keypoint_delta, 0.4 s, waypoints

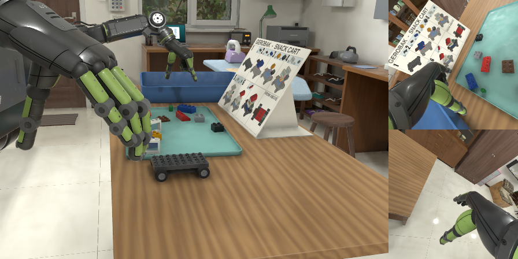R -111 133 366, 1 100 0, 100 -1 -4, 96, tips 15 -12 123, 21 106 124, 4 106 125, -13 107 122, -28 104 102. L -42 255 1407, 4 100 3, -91 2 42, 71, tips 15 12 123, 15 -105 124, 6 -43 75, -10 -40 66, -22 -39 59. Base. Camera 1180, 1 31 95, 100 -2 0

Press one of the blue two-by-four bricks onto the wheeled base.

R500500500501501500501501500t500500500 L527504477502499499485502485t500499500i500500500m500500501r500501500l500500500 B500500500
